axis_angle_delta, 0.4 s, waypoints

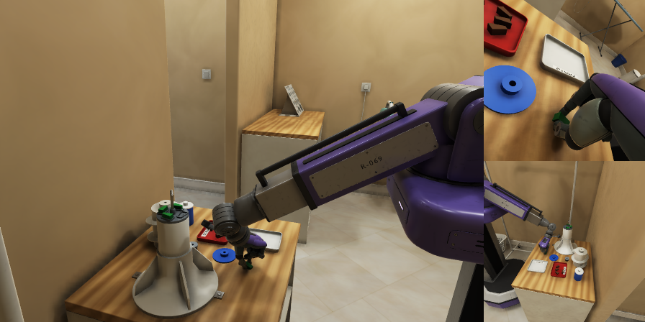R 500 -20 15, 0 0 -100, -37 -93 0, 0, tips 15 39 121, 16 63 122, 6 34 81, -8 30 72, -16 31 62. Camera 304 723 584, 27 -91 -30, -96 -29 2

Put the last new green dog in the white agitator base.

position: 1.4 -0.7 2.4; rotation: -0.03 0.02 1.00 2.6; thumb: 0.1 0.9 -0.4; index: 0.1 -0.8 -0.2; middle: 0.1 -0.1 -0.6; ring: 0.0 -0.1 -0.6; little: 0.0 0.0 -0.4
